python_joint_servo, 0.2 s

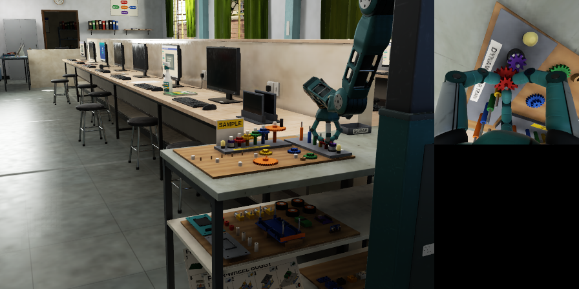R joints 8 16 86 -41 -95 -103, 466 -129 821, 0 -2 -100, 3 100 -2, 24, tips 0 -21 135, 18 10 135, -17 10 135. Torso joints 714. Base. Camera -960 968 1241, 89 -38 -24, -40 -92 0
arm.servo_j([0.139, 0.284, 1.494, -0.712, -1.657, -1.793])
arm.gripper.move(0.024)
arm.move_thumb(0.000, -0.021, 0.135)
arm.move_index(0.018, 0.010, 0.135)
arm.move_middle(-0.017, 0.010, 0.135)
torso.move(0.714)
base.move(0.000, 0.000, 0.000)

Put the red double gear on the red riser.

arm.servo_j([0.139, 0.284, 1.492, -0.712, -1.656, -1.792])
arm.gripper.move(0.009)
arm.move_thumb(0.000, -0.018, 0.133)
arm.move_index(0.014, 0.005, 0.132)
arm.move_middle(-0.013, 0.006, 0.133)
